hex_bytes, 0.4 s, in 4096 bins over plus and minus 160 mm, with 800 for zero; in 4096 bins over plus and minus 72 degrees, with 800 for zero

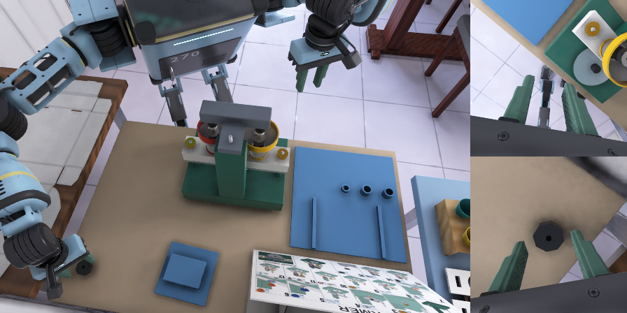R -414 821 154, 0 100 -1, -82 0 -57, 54. L 168 527 508, 0 100 0, -94 0 -34, 35. Base. Camera 871, -1 86 51, 100 1 0

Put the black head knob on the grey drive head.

7F380394480080080082E800800800800800800AE6800800800
